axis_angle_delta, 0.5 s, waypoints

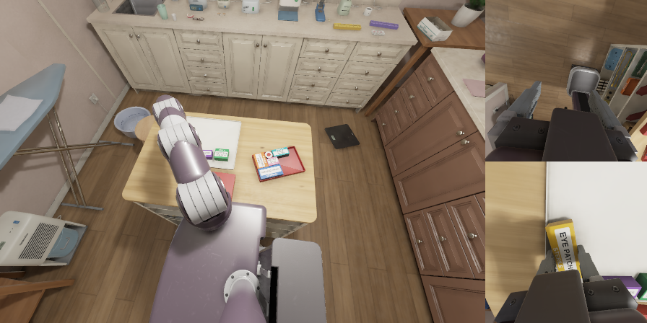R 352 -630 36, 1 -1 -100, -95 -30 0, 43. L 400 299 244, 0 0 -100, 0 -100 0, 94. Base. Head -83 62. Camera -50 -66 885, 6 -47 -88, -99 -12 0

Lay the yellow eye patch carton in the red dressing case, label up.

right position: -0.2 0.0 1.6; rotation: 0.44 0.89 0.14 0.1; gripper: 4.0
base: 0.0 0.0 0.0
